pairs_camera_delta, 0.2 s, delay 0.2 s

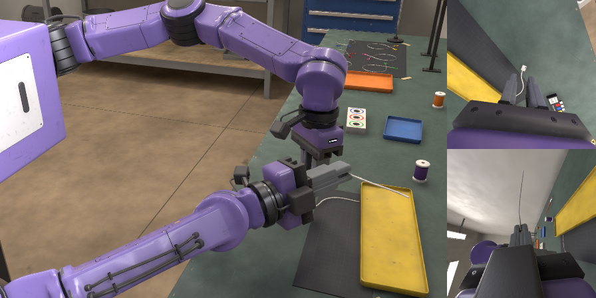R 184 36 741, 90 -32 31, 21 92 34, 4. L 168 62 885, 2 89 46, -40 -41 82, 23. Camera 1381, 0 -88 -47

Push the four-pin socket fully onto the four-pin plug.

R: position x=+0 y=+0 z=+0 grip=-4 | L: position x=-1 y=+19 z=+11 rotation rx=+0.7 ry=+6.8 rz=+4.4
